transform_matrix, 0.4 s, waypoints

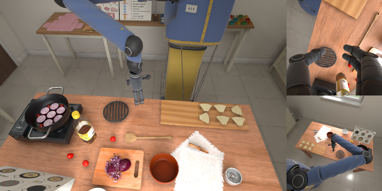R 604 -319 191, 1 -1 -100, 90 44 0, 54, tips 0 -39 176, 15 37 178, -15 37 177. Base. Camera 1222 -150 970, -63 -13 -77, -17 98 -3
matrix: -0.436 0.900 0.008 0.604 0.900 0.436 -0.014 -0.319 -0.016 0.001 -1.000 0.191; gripper: 0.054; thumb: 0.000 -0.039 0.176; index: 0.015 0.037 0.178; middle: -0.015 0.037 0.177
base: 0.000 0.000 0.000

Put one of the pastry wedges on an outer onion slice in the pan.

matrix: -0.400 0.916 0.005 0.594 0.916 0.400 -0.005 -0.170 -0.007 0.002 -1.000 0.168; middle: -0.015 0.037 0.178
